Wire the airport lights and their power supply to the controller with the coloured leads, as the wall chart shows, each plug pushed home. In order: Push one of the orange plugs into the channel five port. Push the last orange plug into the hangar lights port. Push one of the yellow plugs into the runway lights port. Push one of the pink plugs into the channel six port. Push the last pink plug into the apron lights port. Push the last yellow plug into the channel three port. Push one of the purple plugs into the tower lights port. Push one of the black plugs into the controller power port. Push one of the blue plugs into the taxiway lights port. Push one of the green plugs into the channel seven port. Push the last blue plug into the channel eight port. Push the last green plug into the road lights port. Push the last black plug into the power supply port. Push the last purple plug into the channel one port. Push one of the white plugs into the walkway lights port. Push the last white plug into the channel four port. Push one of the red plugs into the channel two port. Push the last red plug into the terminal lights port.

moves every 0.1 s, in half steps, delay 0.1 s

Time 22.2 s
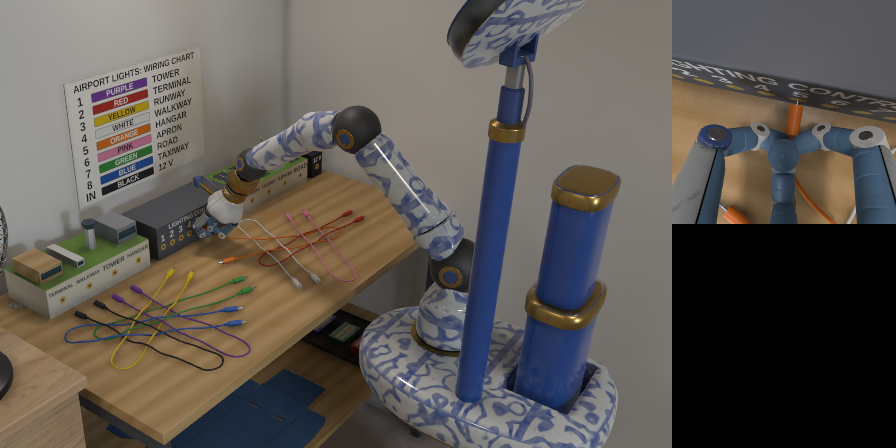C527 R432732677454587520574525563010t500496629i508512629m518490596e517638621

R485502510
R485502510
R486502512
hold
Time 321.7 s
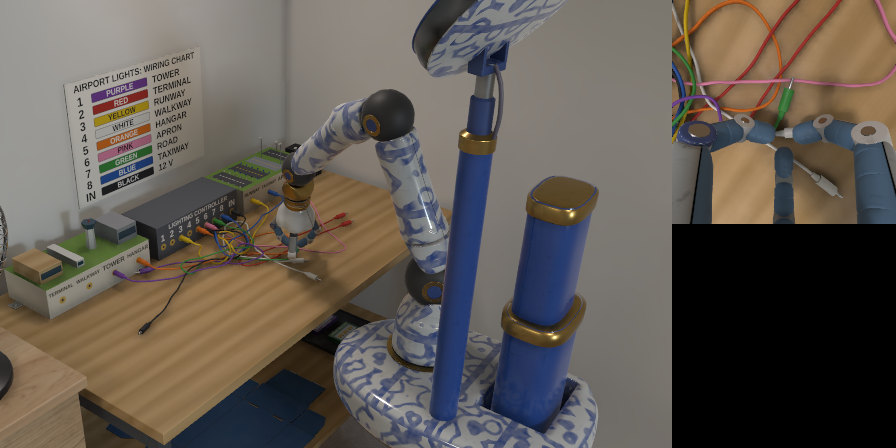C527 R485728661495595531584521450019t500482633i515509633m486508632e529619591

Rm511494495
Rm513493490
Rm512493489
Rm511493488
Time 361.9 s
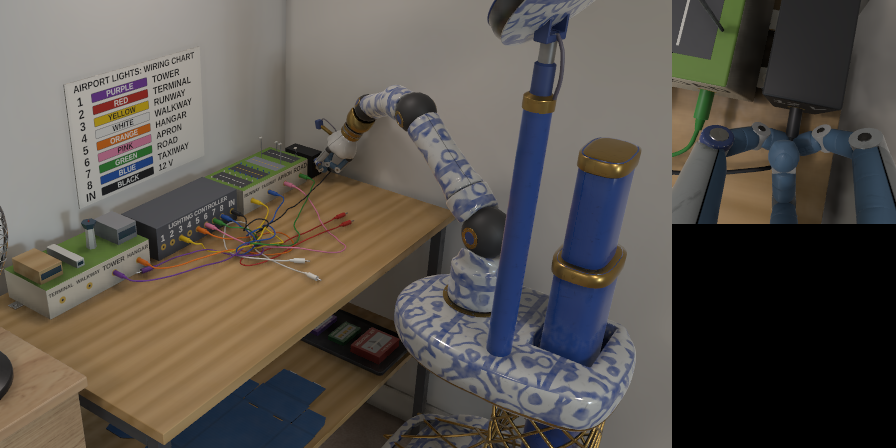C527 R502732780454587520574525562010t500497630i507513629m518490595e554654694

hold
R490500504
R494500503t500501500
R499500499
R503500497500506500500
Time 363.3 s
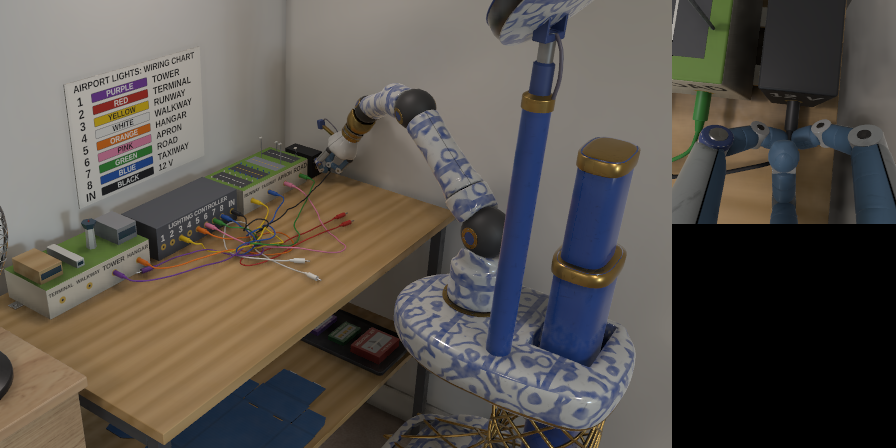C527 R503731780456587524580525555010t500495632i510510632m518490595e553651691

Rt500484500i505498501m469518536
R507490493t500483500i506498501
R519474480t500492501i506499501m476514515
R532460458t500500501m483510509
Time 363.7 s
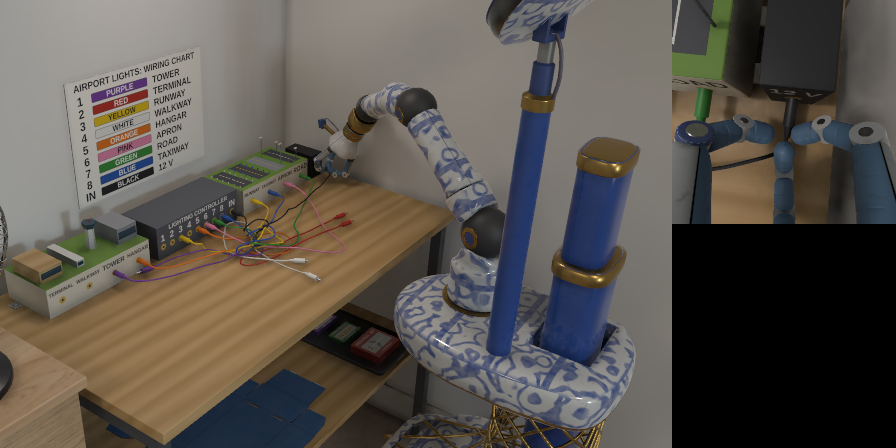C527 R504730779456587524580525555015t500480632i515508633m492505628e554650690

R536454434t500503500i500501499m491505504
R531456410499502499500t500503500i499501499m499500500
R523464392497502497500m504498498
R515472384496502496500
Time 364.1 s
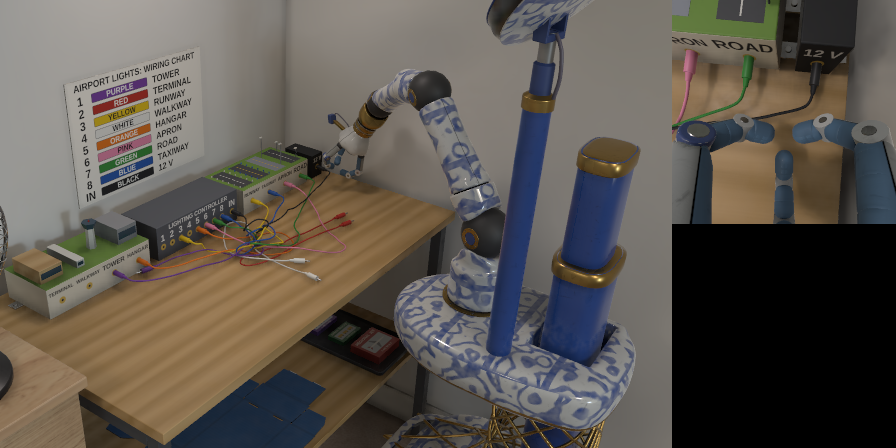C527 R511721764456586525580525555022t500482633i516509632m481511634e559636679

R509478381496502496500m503498499
R501482381496504496500
R486484381497504497500
R469488382497504497500
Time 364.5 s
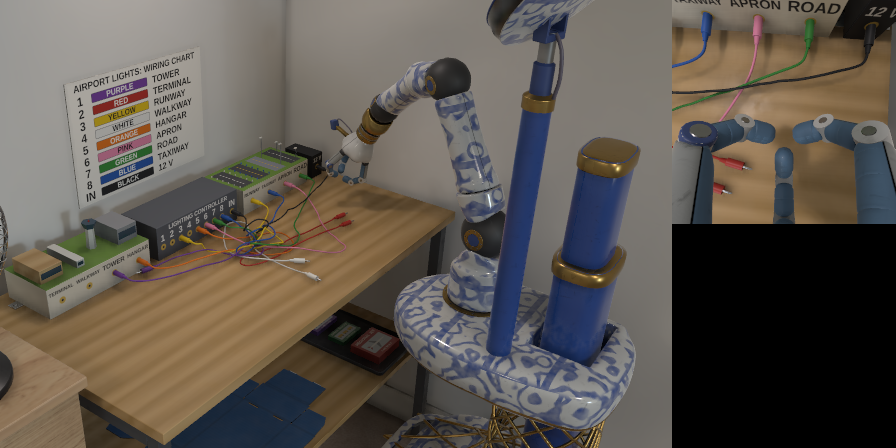C527 R512717739458587525582524552019t500482633i515509632m485509633e566623661

R454492386499504499500
R443496392500504500500
R440498395500504500500
R439498396500506500500
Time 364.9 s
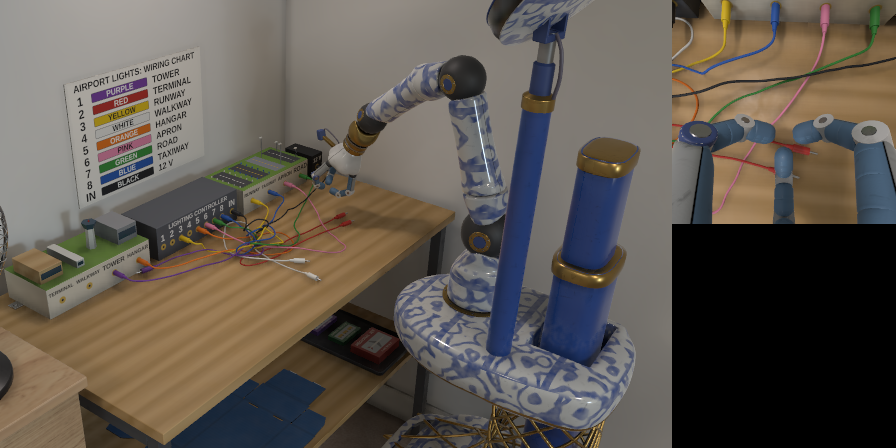C527 R502716716459587526583524550019t500482633i515509632m485509633e571618647

R439498399499506501500
R443498409499504501500
R450498419500504500500
R459498433500504500500
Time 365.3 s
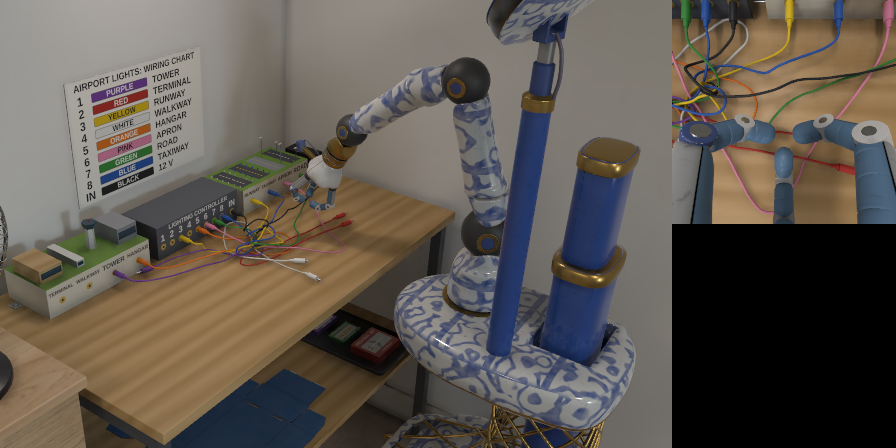C527 R490715696459587528585525547019t500482633i515509632m485509633e571617639

R468498447
R480498464499502501500
hold
R499500496
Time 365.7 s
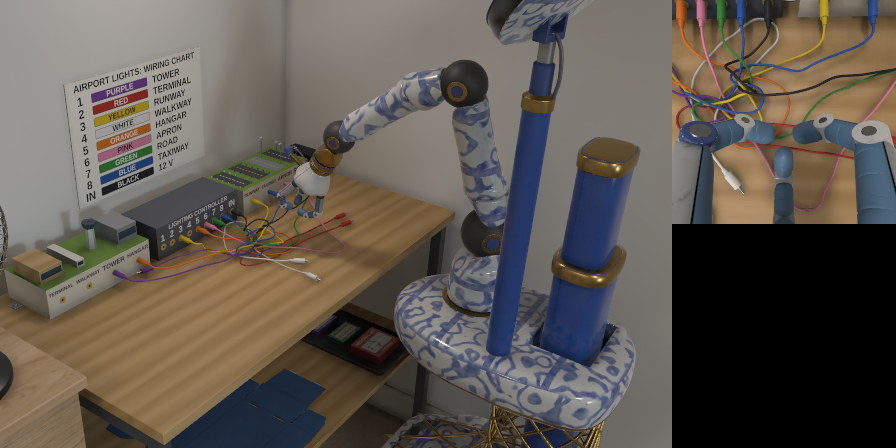C527 R484715686460587529586525545019t500482633i515509632m485509633e570617635

hold
hold
B500502500
B500508500
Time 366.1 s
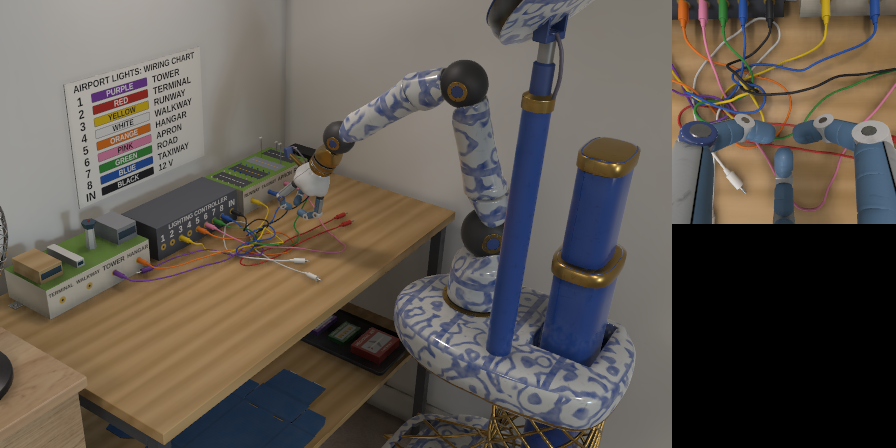C527 R484715686459587529586525545019t500482633i515509632m485509633e570617635

B500516500
B500524500
B501531500
B501538500
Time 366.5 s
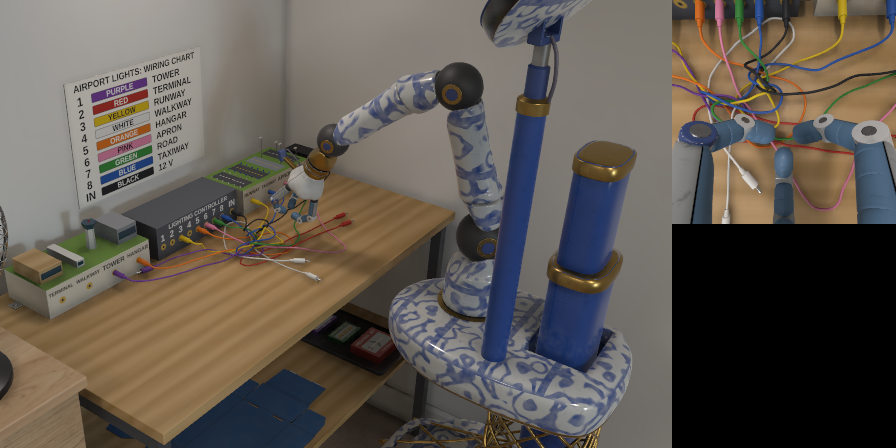C527 R480715680459587529585525545019t500482633i515509632m485509633e566617630

B501544500
B500549500
B500552500
B501554500
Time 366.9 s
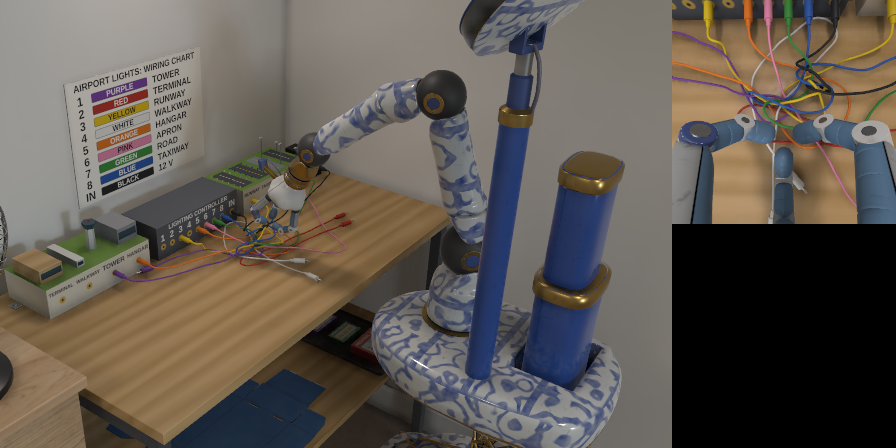C527 R469715665459587529585525545019t500482633i515509632m485509633e556617616

B501554500
B501553500
B501550500
B501546500
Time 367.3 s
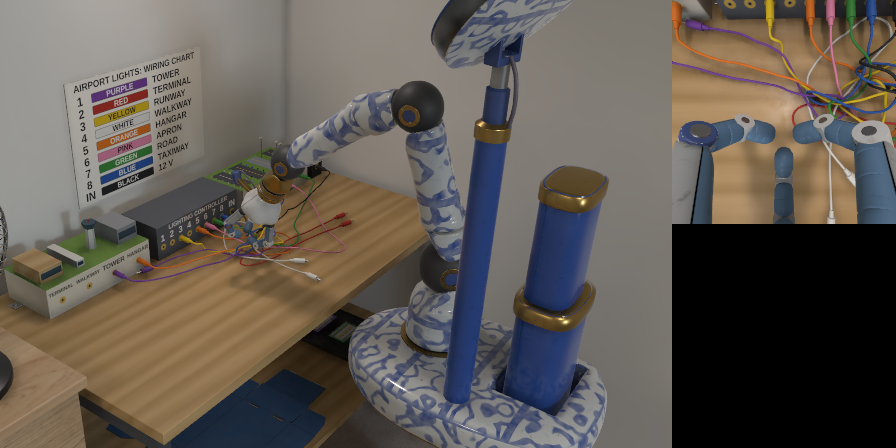C527 R456715647459587529585525545019t500482633i515509632m485509633e543617598

B500541500
B500535501
B500527501
B500519500
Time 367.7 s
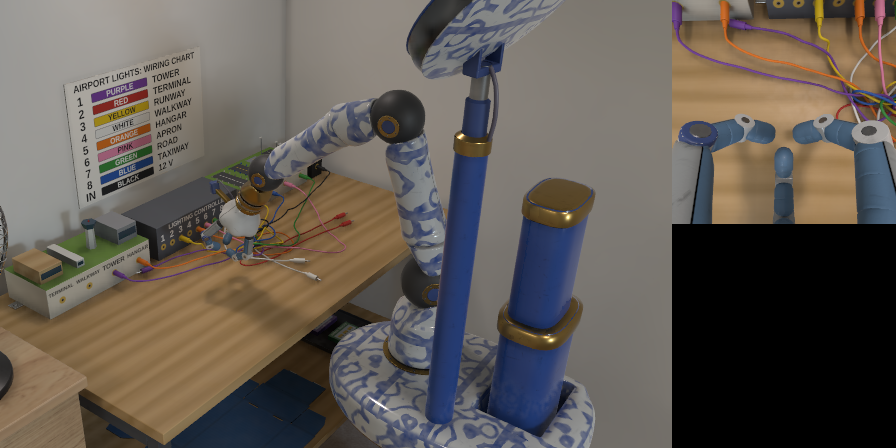C527 R446715633459587529585525546019t500482633i515509632m485509633e533617584

B500510500
hold
hold
hold
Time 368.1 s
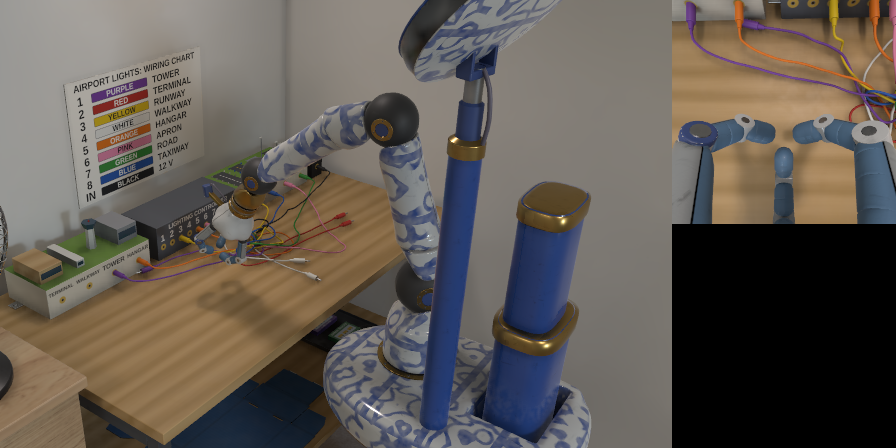C527 R444715631459587529585525546019t500482633i515509632m485509633e530617580

hold
R485506516501500501500
R468514533504500504500
R450524549504500507500
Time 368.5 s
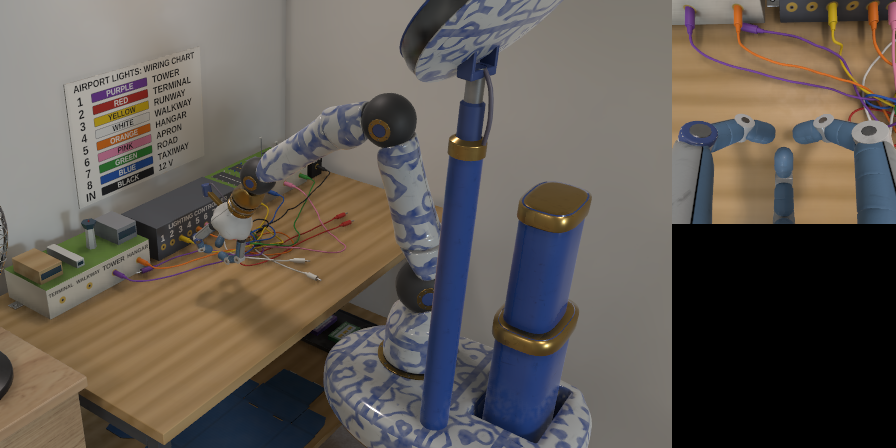C527 R442716633459586529585525546019t500482633i515509632m485509633e529618580

R442526558506500508500
R436530563507500510500
R435532562509500511500
R440534553507500513500
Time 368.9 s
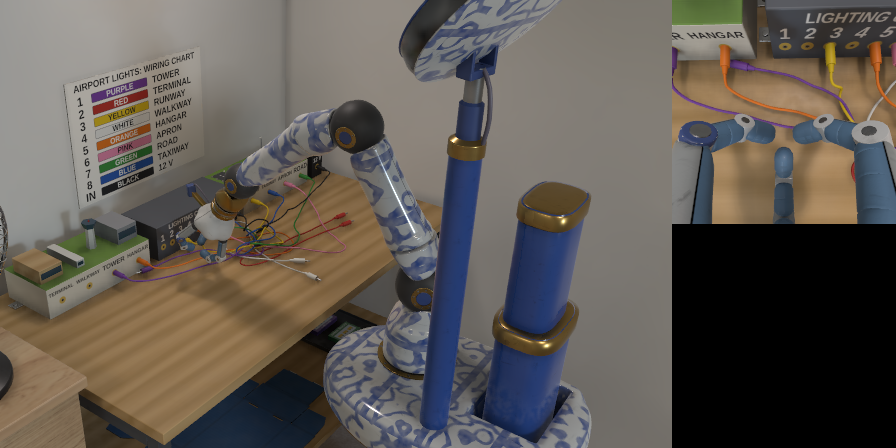C527 R430722645454583533584528547019t500482633i515509632m485508632e515623585

R448532545507500513500
R458528535507500510500
R466522523506500508500
R480512512
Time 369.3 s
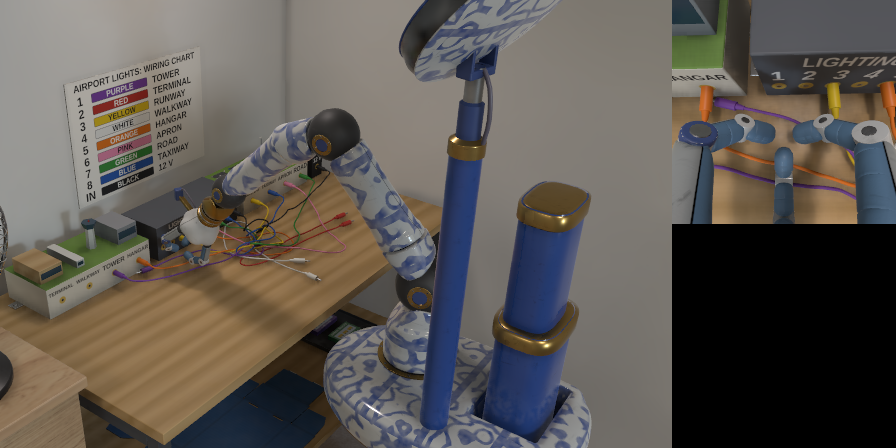C527 R419728654449578537582531548019t500482633i515509632m485508632e505630592

hold
R500498500501500501500
R500500500
hold
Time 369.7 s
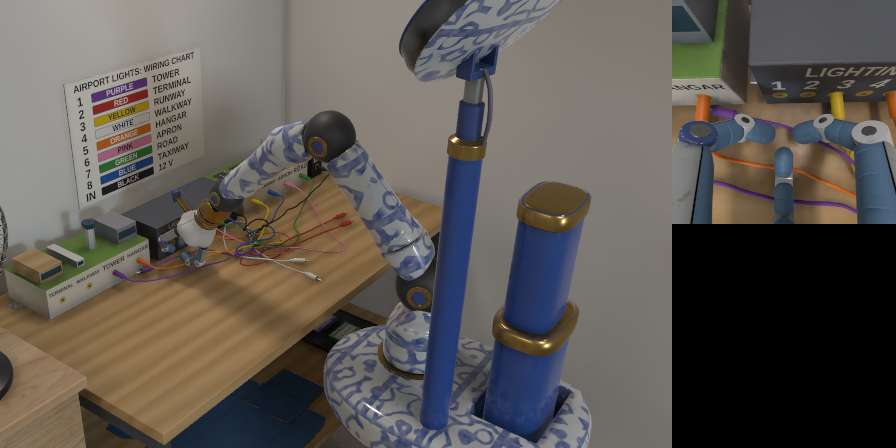C527 R418729654448577537582532548019t500482633i515509632m485508632e503631594

Rt500507504i492496502m508496502
Rt500512503i491495499m509495499
Rt500518495i490494497m513493490
Rt500520490i489493493m513492489
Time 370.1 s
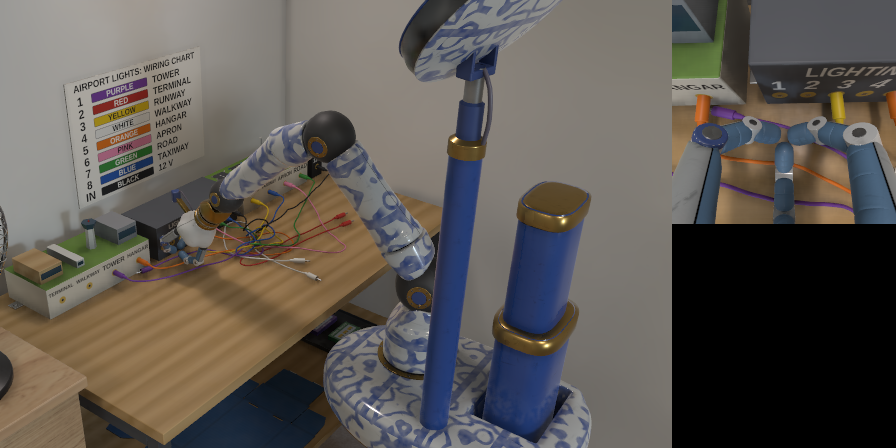C527 R418729654448577538582532548004t500491636i509505633m491505633e503631594

Rt500520488i489494493m512493488
Rt500519488m511492488
Rt500519488i490492493m511491489
Rt500519487
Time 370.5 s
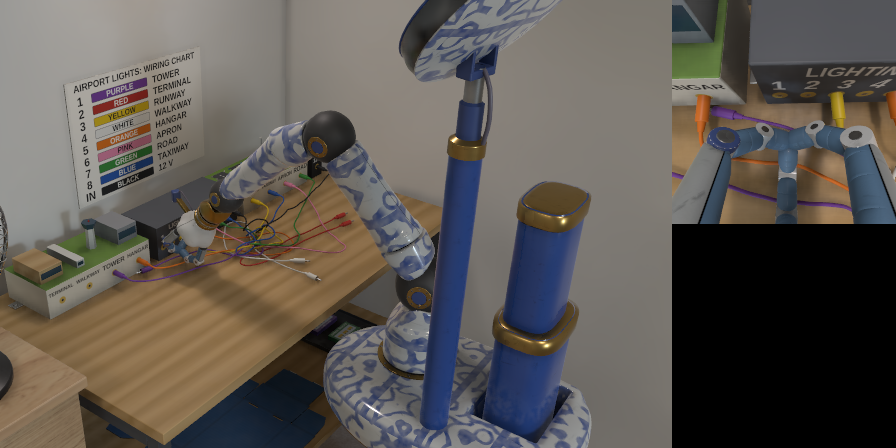C527 R418729654448577538582532548000t500500634i507508633m493508632e503631594

Rt500519486m510489489
Rt500520485
Rt500519484m510488489
Rt500518485
Rm510488489
Rt500505493i499496499m502496500
R497502503t500487499i503499499m497498500
R492508506499500499500t500483499i507501499m493501500
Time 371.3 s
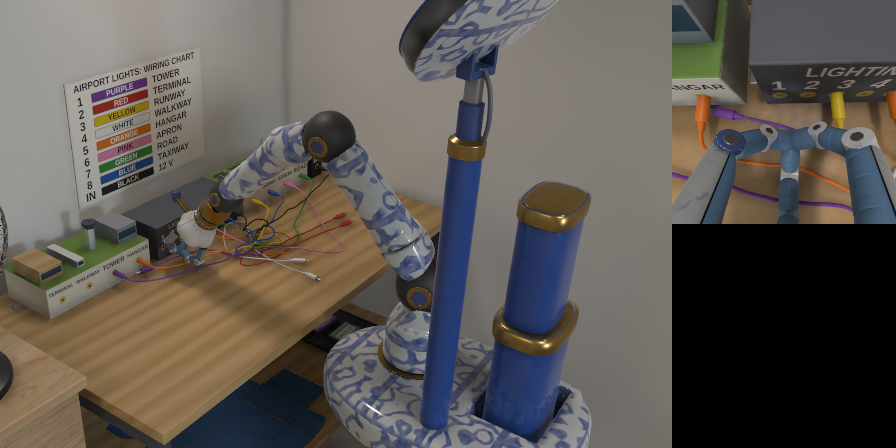C527 R418729655448577538582532548002t500501635i507510634m493511633e503631594

R486512509497500497500t500485499i507501499m493501500
R486514509496500496500t500490498i506500499m494500500
R486512509t500495499
R487512507499500496500m498498500
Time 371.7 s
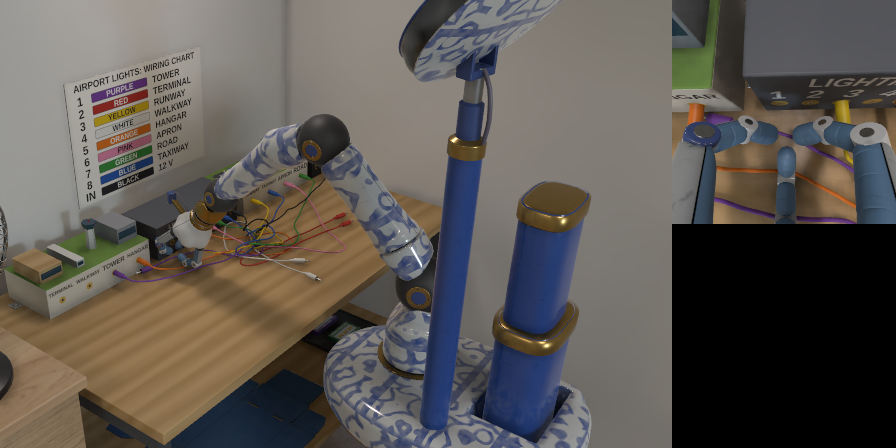C527 R415732656450579536582531547017t500484633i514510633m486510633e501634595

R487510507t500499500m498498500
R489510506499500499500
R493508504m497499501
hold
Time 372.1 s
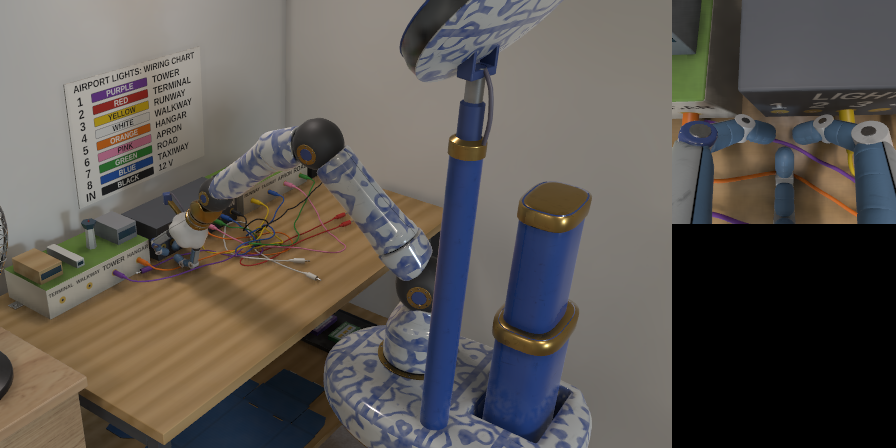C527 R413733657451580535583530547018t500483633i515509632m487508631e498636596

Rm496500502
hold
Rm496500503
Rm495500503
hold
Rm495500503
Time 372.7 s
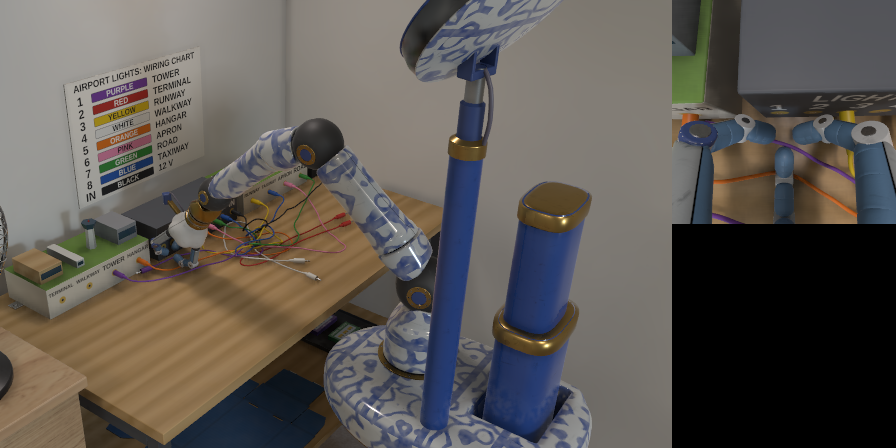C527 R413733658451580535583530547018t500483633i515509632m486508632e498636596

Rm507496501
hold
Rm507496501
R499504501m503498501
hold
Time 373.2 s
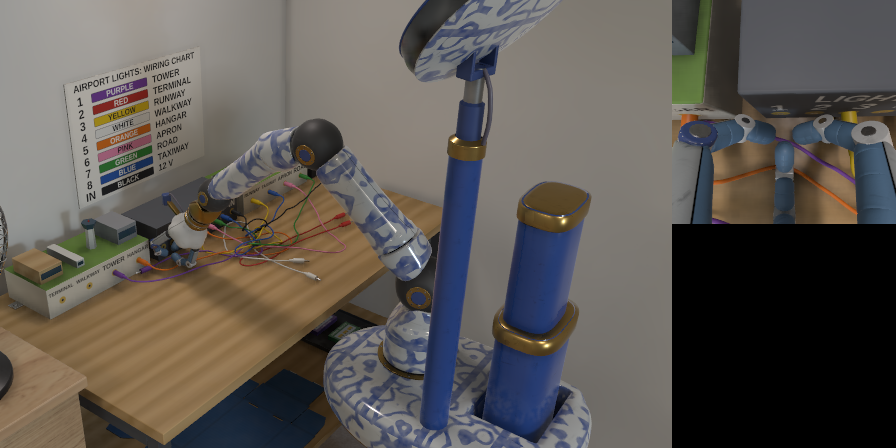C527 R413733658451580535583530547013t500483633i515509632m493505632e498637597

hold
hold
hold
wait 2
R501496499499500499500m489506500
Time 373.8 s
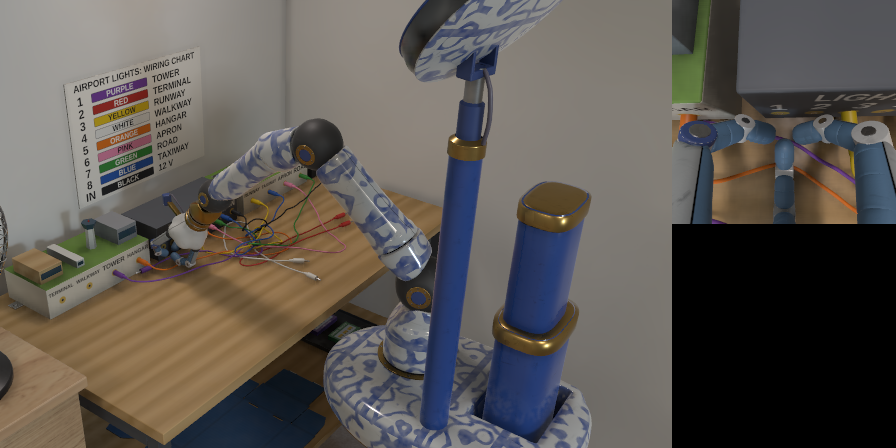C527 R413733658451580535583530547012t500483633i515509632m494504633e498637597

R503490497497500494500m487507499
R507484496494500492500m486507500
R508482494494500492500m490505500
R508482494494500492500m497502501
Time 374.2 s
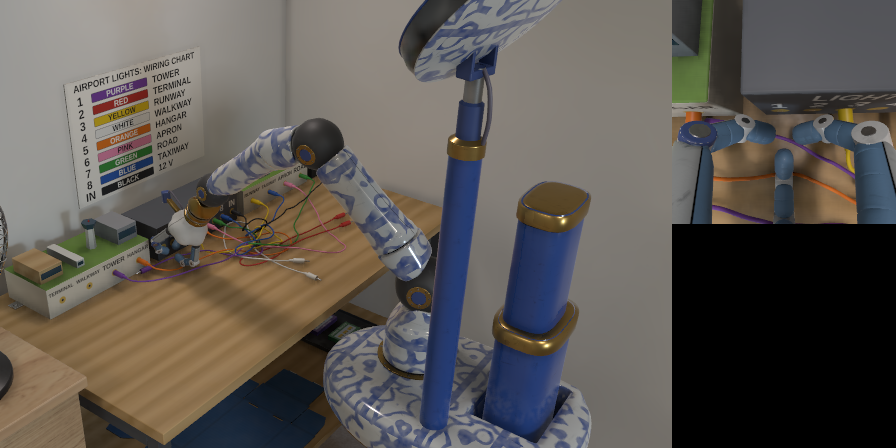C527 R414731657454583533584528546021t500483633i515509632m482510632e498636596

R507482493494500492500m502499501
R507486496496500493500m504498501
R506488497496500496500m504498500
R503494497497500497500
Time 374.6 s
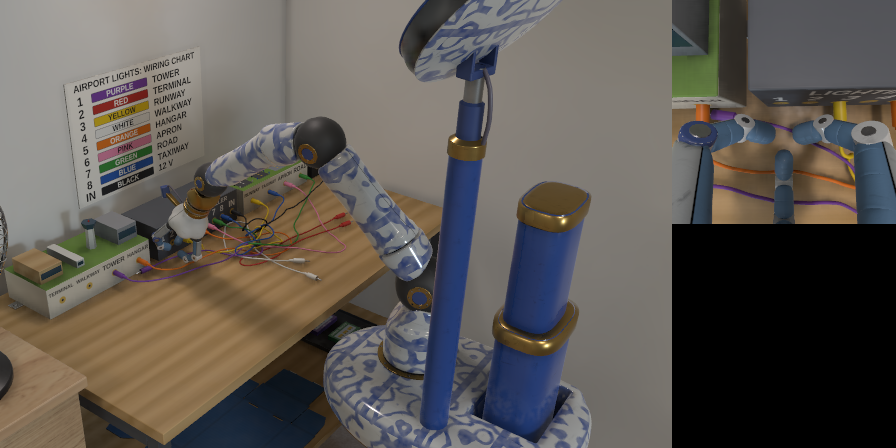C527 R416728656459586530585525545021t500483633i515509632m483510633e499635595

hold
R500500500
hold
hold
hold
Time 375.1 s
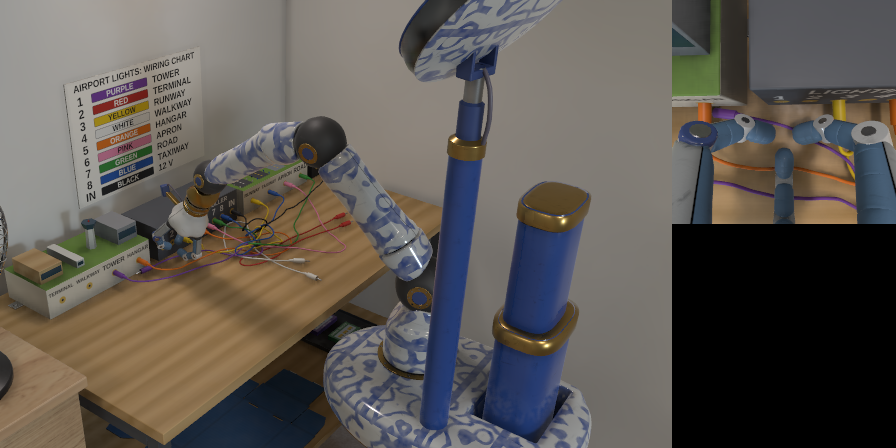C527 R416728655459587529586525545019t500483633i515509632m484509633e499635595

Rm507496502
Rm512493491
Rm513493490
Rm512493489
Rm511494488
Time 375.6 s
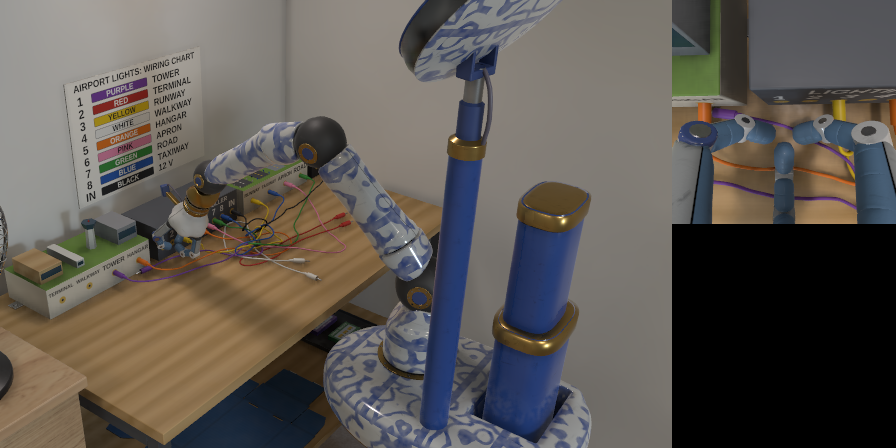C527 R416728655459587529586525545011t500483633i515509632m496503625e499635595

Rm510494487
Rm509494487
Rm508495486
Rm507496488
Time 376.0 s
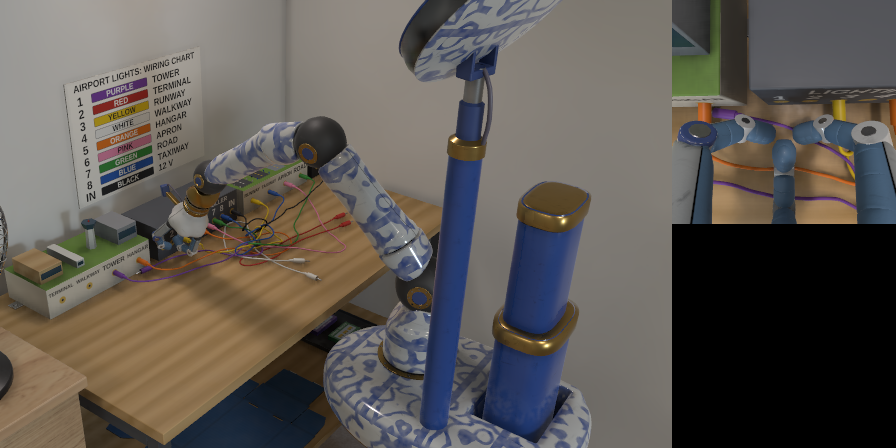C527 R416728655459587529586525545013t500483633i515509632m507496612e499635595

Rm507496489
Rm506496491
Rm506497493
Rt500504504i493495502m504498495
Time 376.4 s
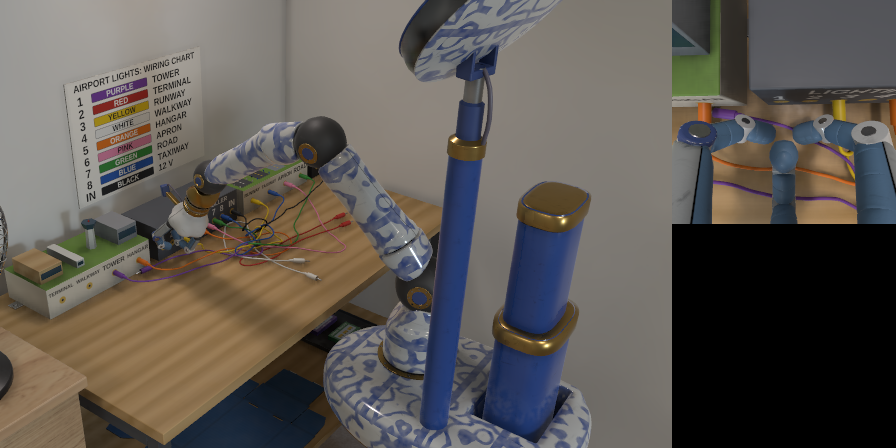C527 R416728655459587529586525545019t500483633i515509632m515491599e499635595

Rt500510505i491495499
Rt500516498i490494497
Rt500519492i489494493
Rt500520489i489494493
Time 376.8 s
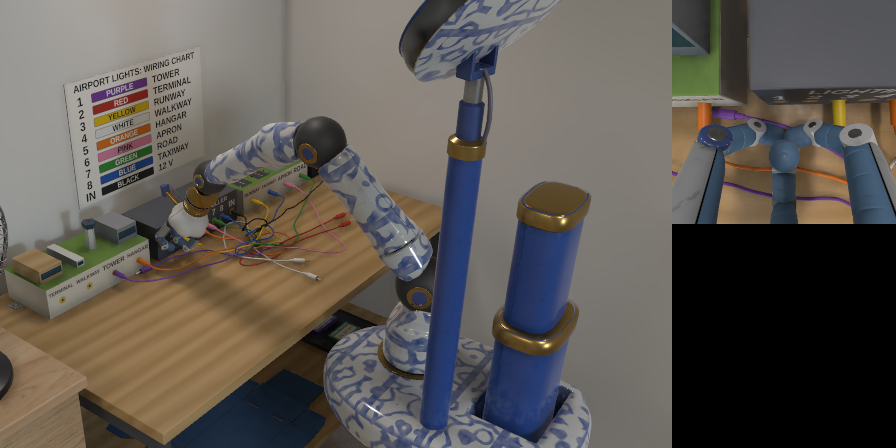C527 R416728655459587529586525545008t500494635i507505632m518490595e499635595

Rt500519489
Rt500518488
Rt500519486i491489492
Rt500518485i491488492
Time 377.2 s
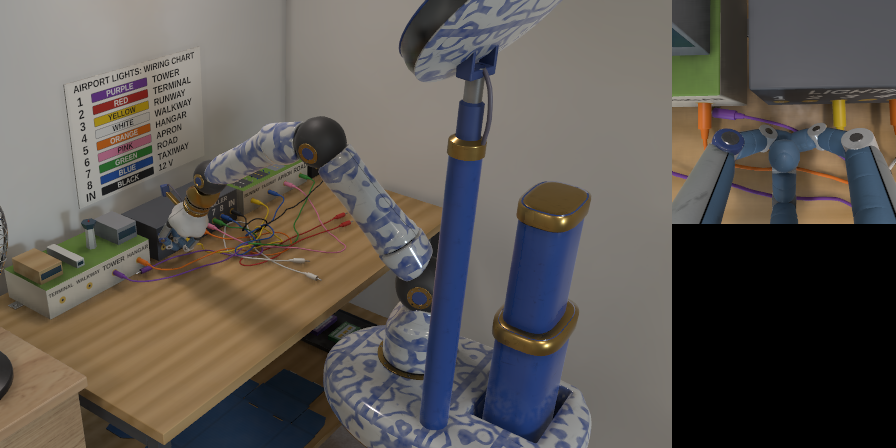C527 R416728655459587529586525545008t500503634i506511633m518490595e499635595

hold
Rt500515487i492486493
Rt500515487
hold
R499502501501500501500t500506496i497494498
R493510504504500504500
R489522509507500510500t500506496i498494498
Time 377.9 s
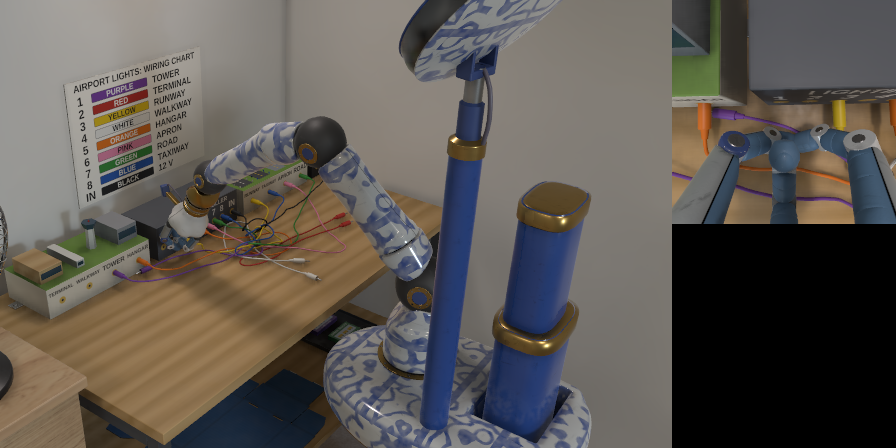C527 R416728656459586530586525545011t500506635i506513634m518490595e499635595

R486530512509500514500t500506496
R486532512509500514500i498494498
R490528507506500508500t500506496
R496522501
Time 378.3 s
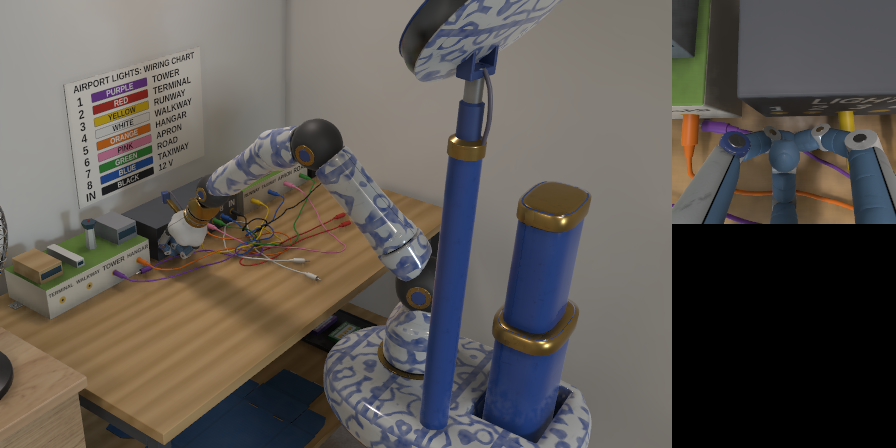C527 R413733658452581534583529547012t500505636i507514634m518490595e497637597

R500514500501500501500
Rt500506496i498494498
hold
Rt500504498
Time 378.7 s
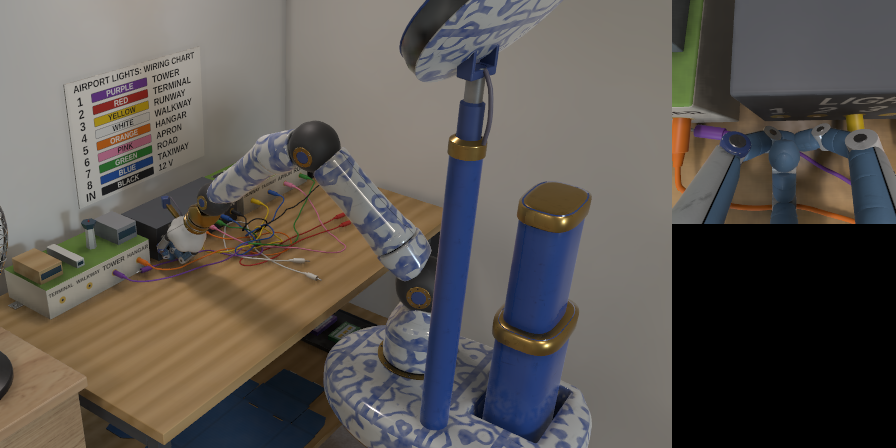C527 R412735658451580535583530547012t500505636i507514634m518490595e496638597

hold
R501510501
R501512501
R500500500
Rt500502499
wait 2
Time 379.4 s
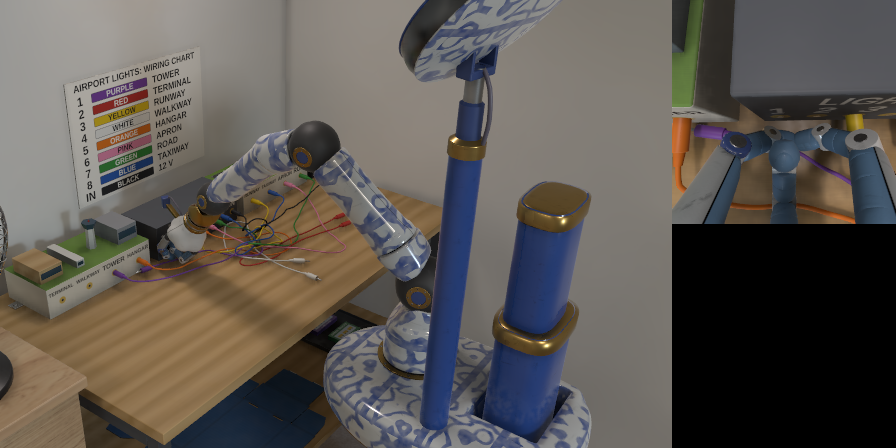C527 R412735658451580535583530547012t500505637i507514634m518490595e496638597

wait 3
R500500500
hold
Rt500503498
hold
hold
R506502497
R513502493
R520502488
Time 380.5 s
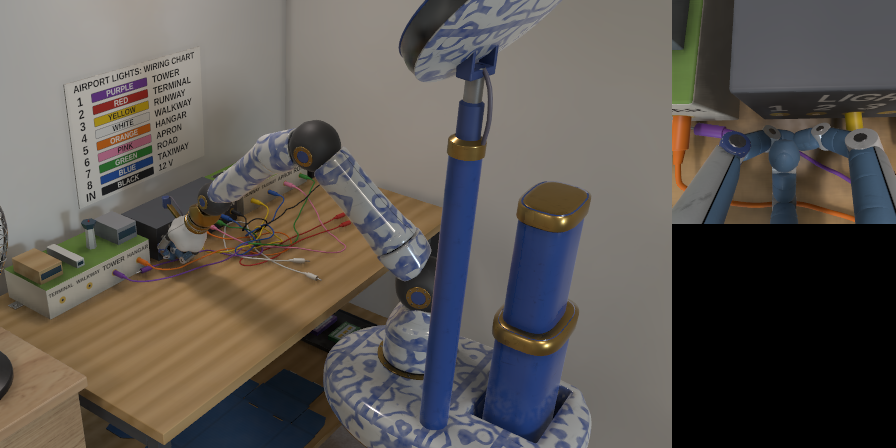C527 R413735658451580535583530547011t500504637i508513635m518490595e497638597

R525502485
R530502490
R532502495
R534502499
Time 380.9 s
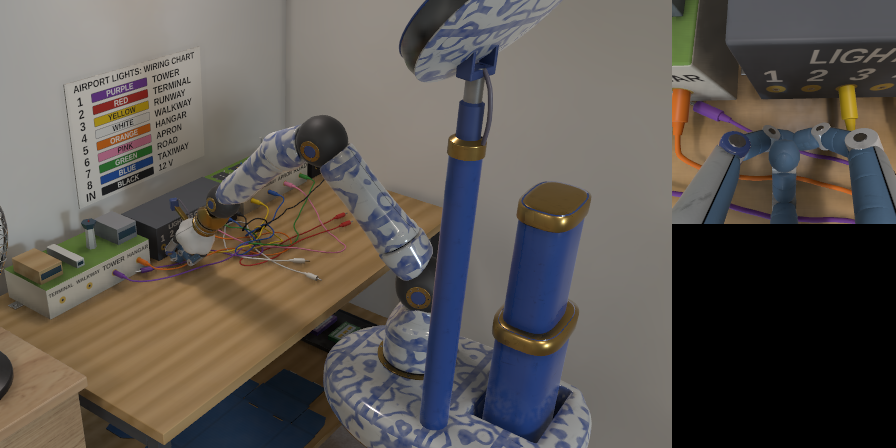C527 R418735655451580535583530547011t500504637i508513635m518490595e500635596

R534502499
R533500501497496497500
R528496502496492496500i498494497
R516486501494476492500
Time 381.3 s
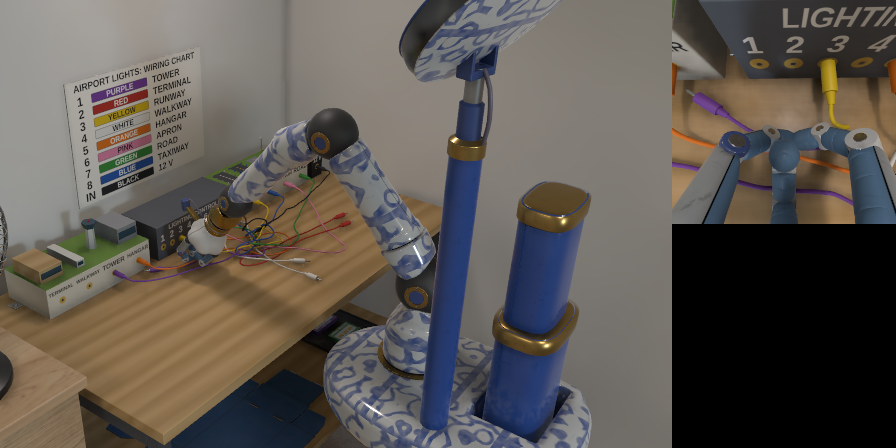C527 R425735655451580534582530548011t500504637i508513635m518490595e505632598

R501476496493462487500
R497474494493456485500
R498476490493458485500
R500480492494464489500
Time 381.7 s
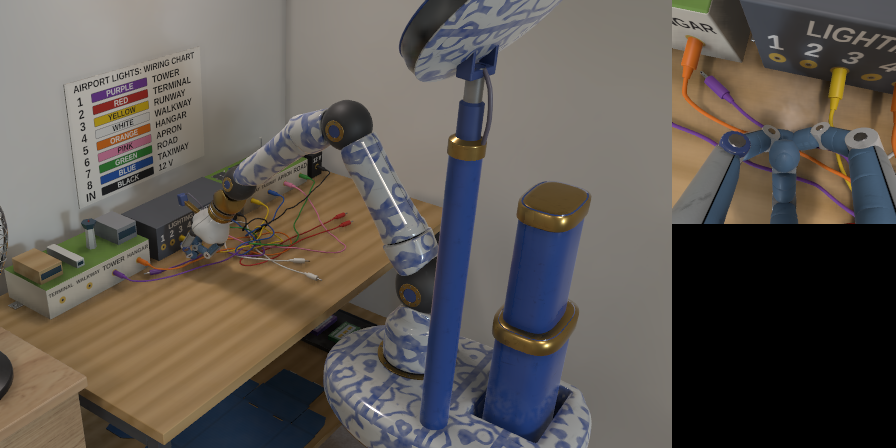C527 R426731654452586518570525567011t500504637i508513634m518490595e511630606

R500486494496472490500
R500492497497484494500
hold
hold
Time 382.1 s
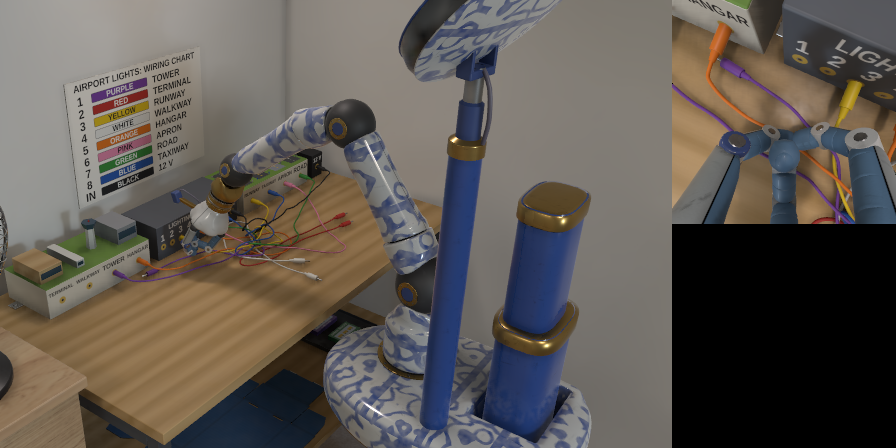C527 R426729652455589509560523577011t500504637i508513634m518490595e513631610

R500500500
R500500500500498500500t500495496i497492498m490506523
R497500503499492501500t500489494i501495498m477513533
R493500507499486501500t500479498i506498498m473515530
R490500510497482503500t500485498i507501499m477513519
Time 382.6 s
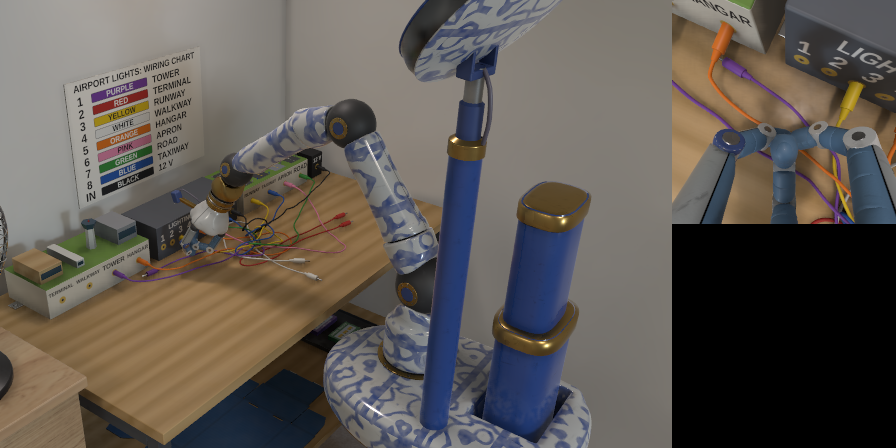C527 R426729653455589507558523578002t500498635i508509634m512494612e514632611

R489500512496478504500t500490498i506501500m481511512
R490498513496478504500t500497498
R492500511497480503500
R493500507497484503500i501500500
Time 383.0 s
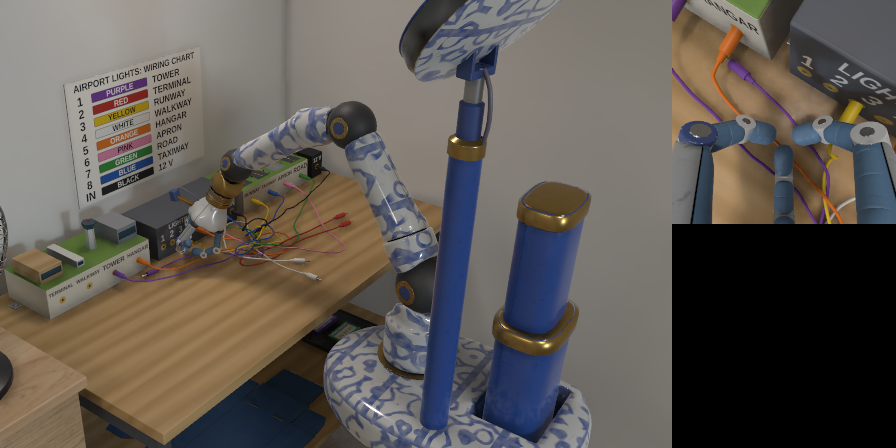C527 R424729655453588499546526585017t500483632i514509633m487507632e514635618

R494500506497486503500
hold
hold
hold
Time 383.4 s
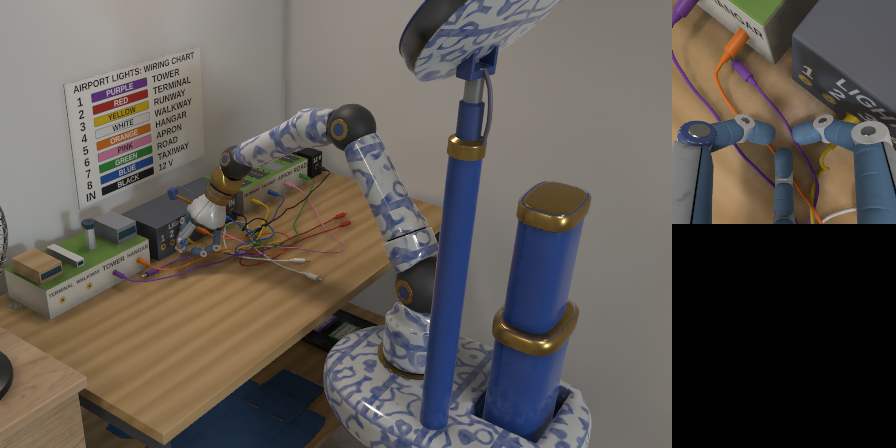C527 R423729656452588493537528589019t500483632i515509633m485509632e514638622

hold
Rm508496502
Rm512493491
Rm513493490
Rm512493489
